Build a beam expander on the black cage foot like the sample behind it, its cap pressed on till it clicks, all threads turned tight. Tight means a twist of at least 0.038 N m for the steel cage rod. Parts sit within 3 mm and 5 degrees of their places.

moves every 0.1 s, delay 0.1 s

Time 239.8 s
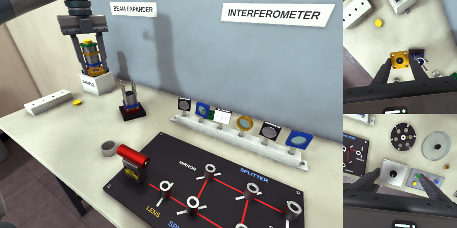C535 R616537263500600500591500460128e625476178 L437550395499600500584501554056e385510334 E523535

L561506499500510499500e535491518
L543513499500507499500
L525518499
L511515499
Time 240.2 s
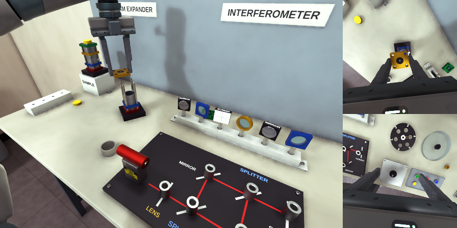C535 R616537263500600500591500460128e625476178 L458551395499600500590501544056e397506340 E523535

hold
hold
hold
hold
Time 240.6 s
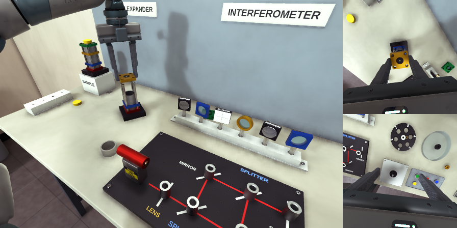C535 R616537263500600500591500460128e625476178 L461555395500600500590500543056e398508341 E523535

L499502499
L499506499
L499509499
L499511499
L499515499
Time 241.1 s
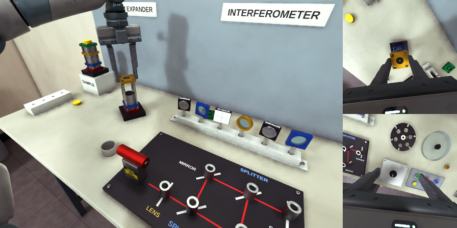C535 R616537263500600500591500460128e625476178 L461557395500600500590500543056e397509341 E523535

L500519499501500500500
L500524499
L500526499
L499523499e497508502
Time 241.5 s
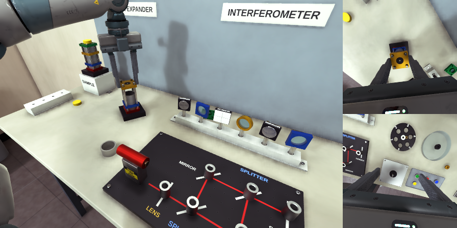C535 R616537263500600500591500460128e625476178 L461563395500600500590500543056e395511342 E523535

L500517499
L500509499
hold
hold
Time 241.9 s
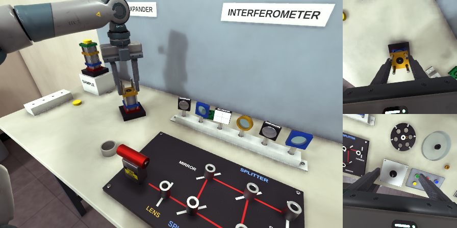C535 R616537263500600500591500460128e625476178 L461570395500600500590500543056e394514342 E523535

hold
L500500499500500500510
L500500499500500500509
hold
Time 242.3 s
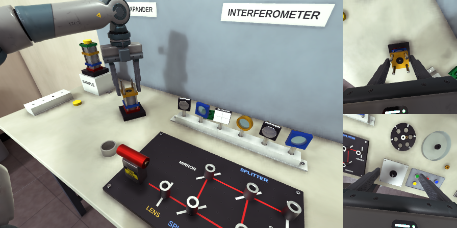C535 R616537263500600500591500460128e625476178 L461570395500600500590500543066e394514342 E523535

hold
L499492499
L499480499
L500463498
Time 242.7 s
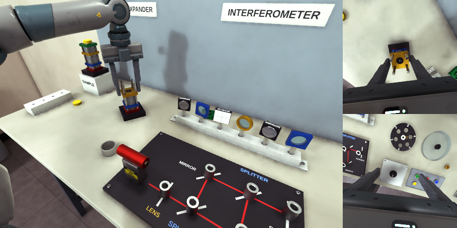C535 R616537263500600500591500460128e625476178 L460570395500600500590500543065e394514342 E523535

L500447497
L498444487e507475492
L496452469
L493467451500499500493
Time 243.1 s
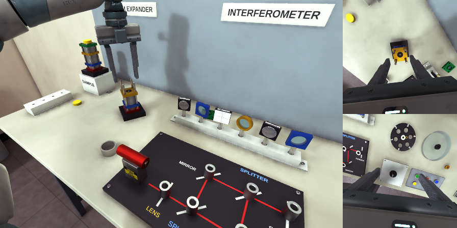C535 R616537263500600500591500460128e625476178 L460554393500600500590500543065e396508341 E523535

L491483437
L490493432e468502477
L489498429499498500500e468503476
L490501428
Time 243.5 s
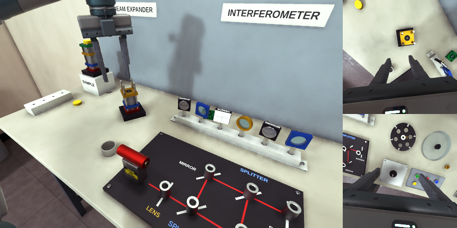C535 R616537263500600500591500460128e625476178 L457548374500600501590499543058e388506334 E523535

L490505428
L490515433499499500500
L491527442e476515485
L493539455499499500500
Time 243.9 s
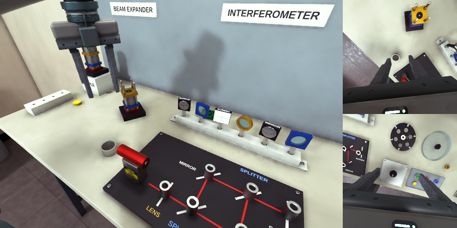C535 R616537263500600500591500460128e625476178 L454551352500600502589499545058e378509327 E523535

L496548469
L498554482
L499557491
L499553496499500500500e493522503
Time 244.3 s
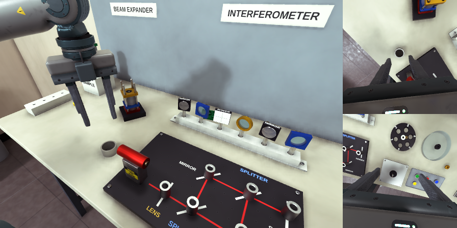C535 R616538263500600500591500460128e626476178 L453564343500600501589499546058e372516325 E523535

L499545497
L500532498
hold
hold
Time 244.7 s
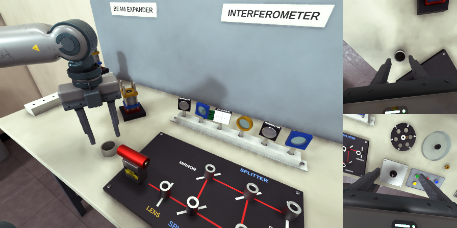C535 R616538263500600500591500460128e626476178 L452581342500600500589500546058e370522326 E523535

hold
L500500499
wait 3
L499507499
L499515499
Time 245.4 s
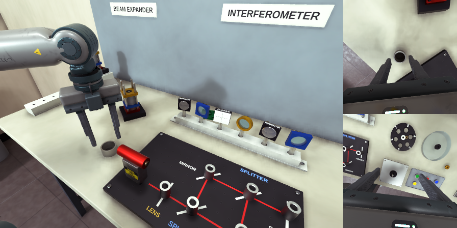C535 R616538263500600500591500460128e625476178 L453582342500600500589500546058e370523326 E523535

L499524499
L500528500
L500526499
L500519499
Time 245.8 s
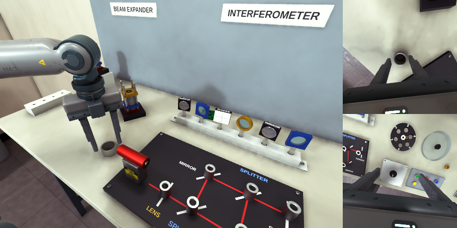C535 R616538263500600500591500460128e626476178 L452589342500600500589500546058e369526327 E523535

L500511499
hold
hold
L500499500500500500481
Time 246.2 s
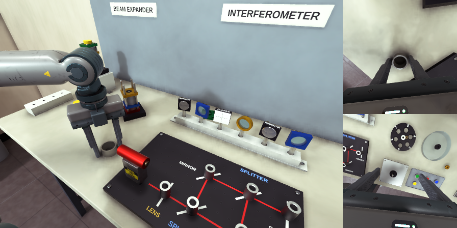C535 R616538263500600500591500460128e625476178 L452594342500600500589500546058e369529327 E523535

hold
hold
L500499499
L500498499
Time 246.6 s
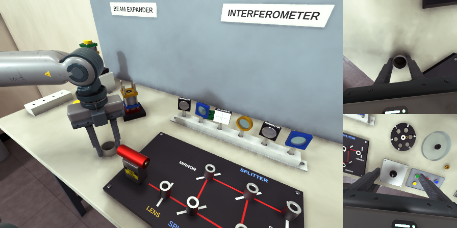C535 R616538263500600500591500460128e625476178 L452594342500600500589500546045e369529327 E523535

L500489499
L500477499e501488497
L500460499e502483496
L500447499e504477495
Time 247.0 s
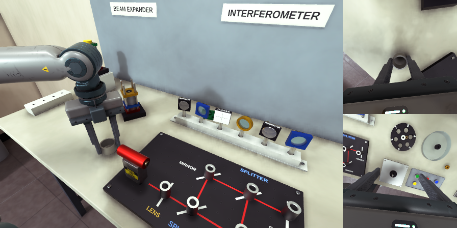C535 R616538263500600500591500460128e626476178 L452590342500600500589500546045e369527327 E523535

L500437498e506473495
L500433499500501500500e508472496
L500432502e511470497
L501435509e514470499
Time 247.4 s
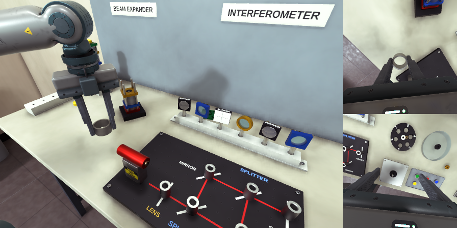C535 R616537263500600500591500460128e625476178 L452570342500600500589499545045e370519325 E523535

L503443524500501501500
L505455539
L507471553500501500500
L508486561e526488518
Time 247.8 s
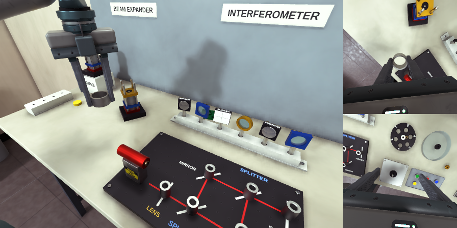C535 R616538263500600500591500460128e625476178 L454552351500600499590500544045e376510326 E523535

L509495565501501500500e528491520
L509499567e530492521
L509500567e533494523
L509501567e534495523
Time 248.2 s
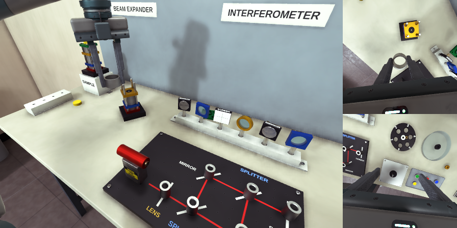C535 R616537263500600500591500460128e625476178 L457549372500600499590500543045e385507332 E523535

L508504561502501500500
L506508553
L504515537
L502519521
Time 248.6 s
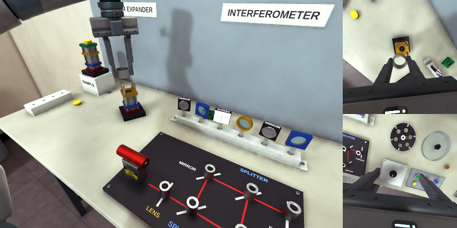C535 R616538263500600500591500460128e625476178 L460551391500600499590500543045e395506339 E523535

L501516509
hold
hold
hold
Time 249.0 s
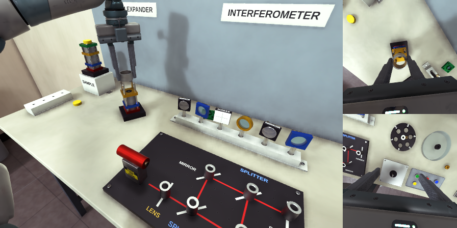C535 R616537262500600500591500460128e625476178 L461556395500600500591500542045e397508341 E523535

hold
L499503500
L499507500
L499511500
L500514499
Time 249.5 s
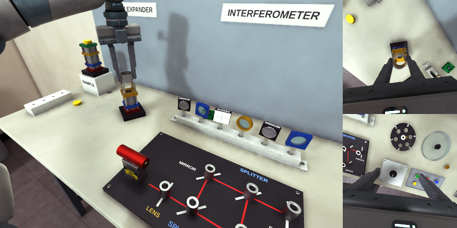C535 R616538263500600500591500460128e625476178 L460556395500600500591500542045e397509341 E523535

L500519499
L500524498e497508502
L500523499
L499518499
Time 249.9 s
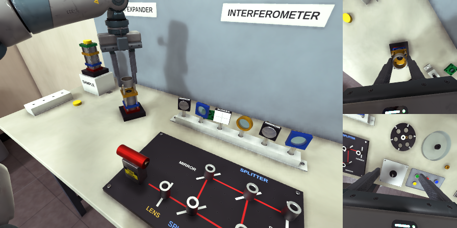C535 R616538263500600500591500460128e625476178 L460563395500600500591500542045e396511342 E523535

L500511499
hold
hold
hold
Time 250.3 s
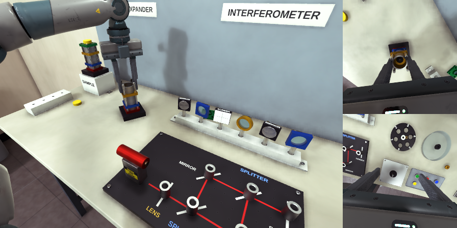C535 R616537263500600500591500460128e625476178 L460568395500600500591500542045e395513342 E523535

L500500499500500500510
hold
hold
hold
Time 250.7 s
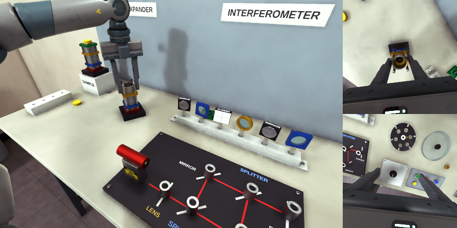C535 R616537263500600500591500460128e625476178 L461568395500600500591500542055e395513342 E523535

L499491499
L499479499
L502462499
L506448498e517476498
L519448497500504500513
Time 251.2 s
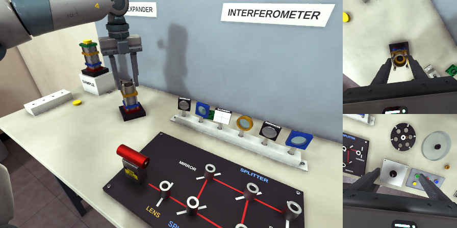C535 R616537263500600500591500460128e625476178 L460563395500600500591500542055e396511342 E523535

L538460497500511500500
L556477496500517501500
L566490496500520501500e553486516
L571497495500521500500e556489516
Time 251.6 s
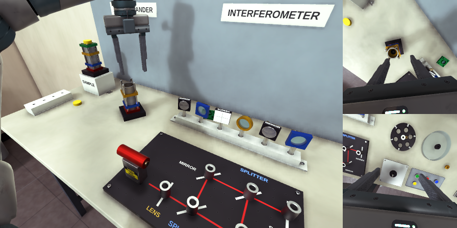C535 R616537263500600500591500460128e625476178 L470549395500600500594500534068e406503344 E523535

L571499495500521500500e557491514
L572499495500520500500
L572499495500520499500
L572499495500520499500
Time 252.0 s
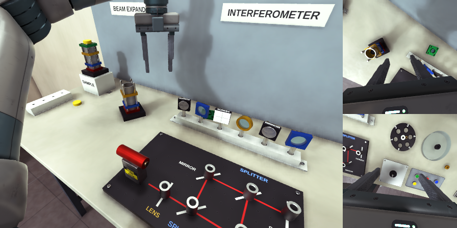C535 R616538263500600500591500460128e625476178 L494548393499600500599501511068e425500348 E523535

L572500495501521499500
L570503495501521500500e566502504
L569507495501522500500e566505502
L561517496500520500500e558511502
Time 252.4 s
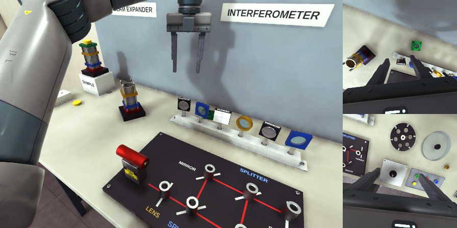C535 R616538262500600500591500460128e625476178 L517548392500600500599500487068e445500350 E523535

L551529497500516499500e545517504
L536541498500510499500
L522549499
L511554499
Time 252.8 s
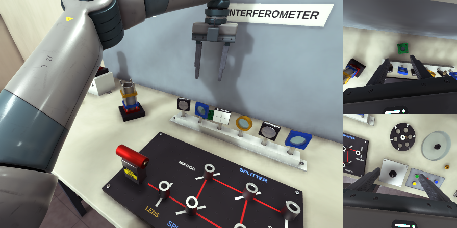C535 R616538262500600500591500460128e625476178 L536557391499600499595501468068e462504351 E523535

L504557499
L501553499
L499546499
L499533499
